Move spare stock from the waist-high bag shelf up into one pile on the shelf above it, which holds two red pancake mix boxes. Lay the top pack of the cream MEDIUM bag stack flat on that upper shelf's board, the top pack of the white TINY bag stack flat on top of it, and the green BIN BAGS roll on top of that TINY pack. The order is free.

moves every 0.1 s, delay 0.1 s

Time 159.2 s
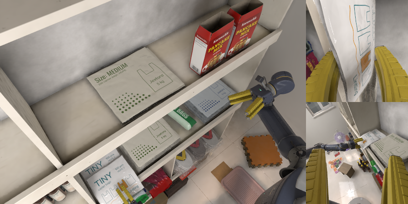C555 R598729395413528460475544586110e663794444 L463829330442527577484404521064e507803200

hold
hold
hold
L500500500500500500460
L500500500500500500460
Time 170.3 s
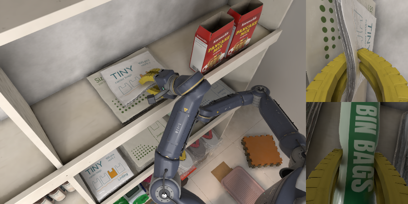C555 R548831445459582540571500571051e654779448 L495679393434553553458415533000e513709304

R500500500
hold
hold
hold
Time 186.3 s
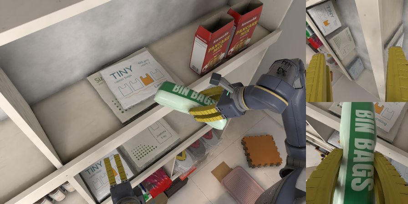C555 R539663354441573534549500587051e624665389 L476684303474567569475426562110e491722224

hold
hold
hold
hold
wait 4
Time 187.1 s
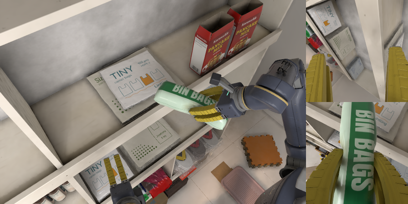C555 R539663354441573534549500587051e624665389 L476684303474567569475426562110e491722224

hold
hold
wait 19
R498500502
R487500514
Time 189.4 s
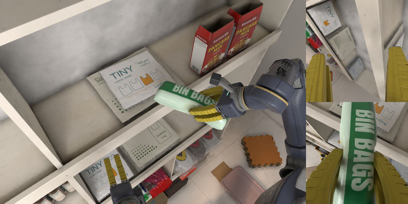C555 R539663354441573534549500587051e624665389 L476684303474567569475426562110e491722224

R475501527
R469502533
R469502534
R471500533
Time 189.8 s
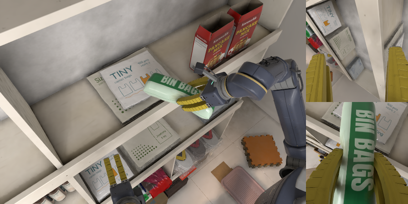C555 R529664366441574533549500587051e620668391 L476684303474567569475426562110e491722224

R471500534e483513504
R470501534
R469502533 L500500500
R470501533
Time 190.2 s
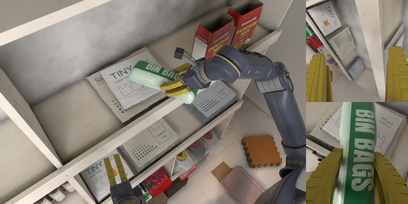C555 R516664381441574533549500587051e613673392 L476684303474567569475426562110e491722224

R471501532
R472503529
R475505525
R480508518501500500500
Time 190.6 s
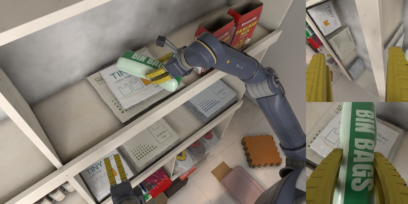C555 R504666394441574533549500587051e605676389 L476684303474567569475426562110e492722224

R485511512500500500500
R487512507500500500500
R488513506500500499500
R488515506
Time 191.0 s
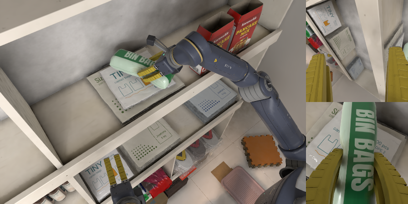C555 R497671400442574533549500587051e599680387 L476684303474567569475426562110e492722224

R489513506500500499500
R493508504
hold
R500499500500500501500
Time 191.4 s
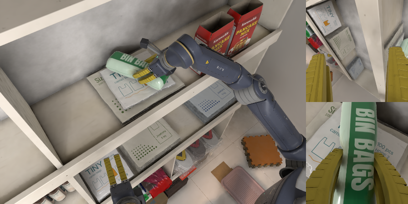C555 R493676402443576533549500587051e595683386 L476684303474567569475426562110e492722224

hold
hold
hold
hold
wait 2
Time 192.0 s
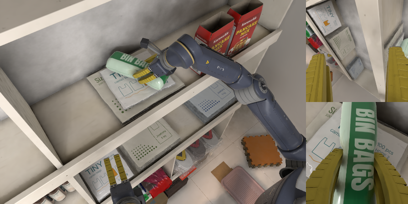C555 R493675402443575532549500587051e596683387 L476684303474567569475426562110e492722224

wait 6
R500500500500500500540
R500500500500500500540
R500500500500500500540
R500500500500500500540
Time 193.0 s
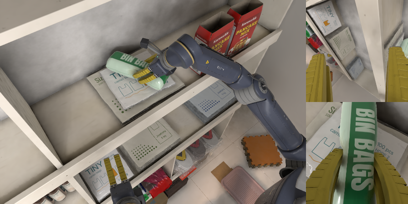C555 R493676402443576532549500587051e595683387 L476684303474567569475426562110e492722224

R500500500500500500540
R500500500500500500540
R500500500500500500533
hold
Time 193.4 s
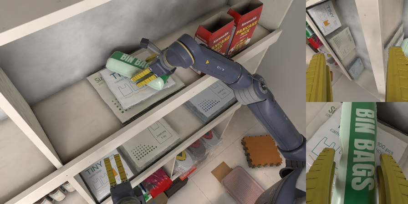C555 R493676402443576532549500587091e595683387 L476684303474567569475426562110e492722224

hold
hold
hold
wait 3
R507491496501500502500
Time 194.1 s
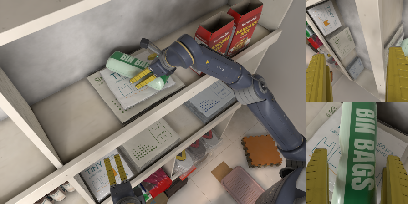C555 R493676402443576532549500587105e595683387 L476684303474567569475426562110e492722224

R515482491502500504500
R521478489502500505500
R521479489502500504500
R523481487502500503500
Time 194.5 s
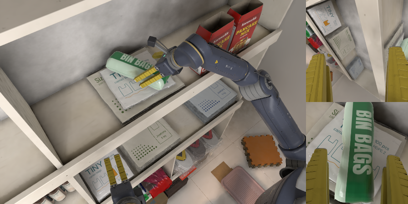C555 R499669399439572534549500587105e601680390 L476684303474567569475426562110e491722224

R528483484501500502500
R534485481501500501500e523490511
R538487480500500501500
R541488478
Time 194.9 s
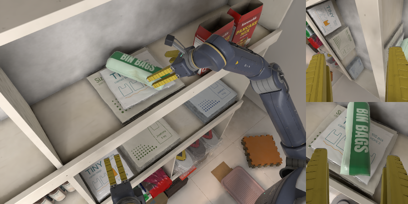C555 R511662392437568536550500587105e611675395 L476684303474567569475426562110e491722224

R543489476
R544489475
R544489476
R545489476
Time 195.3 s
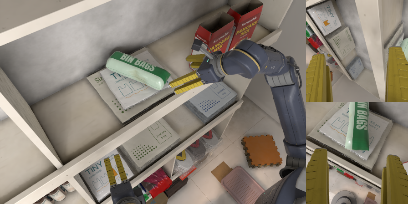C555 R529657381436567537550500587105e624670398 L476684303474567569475426562110e491722224

R542490477
R525494485
R508499495
hold
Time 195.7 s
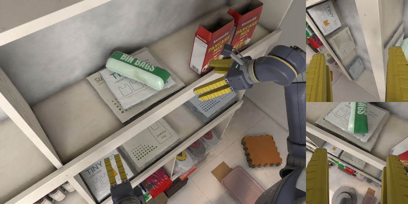C555 R545653372436567536550500587105e634664397 L476684303474567569475426562110e491722224

hold
R500499500
hold
hold
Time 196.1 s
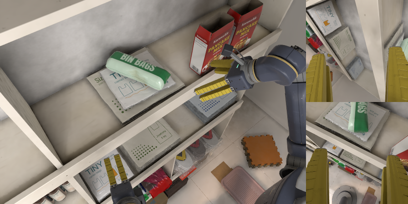C555 R545653372436568536550500587105e634664397 L476684303474567569475426562110e492722224

hold
hold
hold
hold
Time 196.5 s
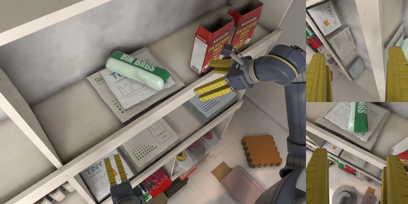C555 R545653372436568536550500587105e634664397 L476684303474567569475426562110e492722224

hold
hold
hold
hold
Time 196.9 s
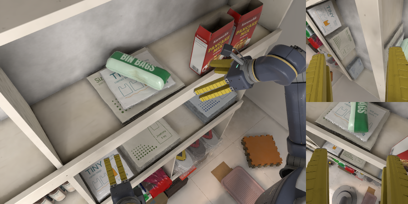C555 R545653372436568536550500587105e634664397 L476684303474567569475426562110e492722224

done
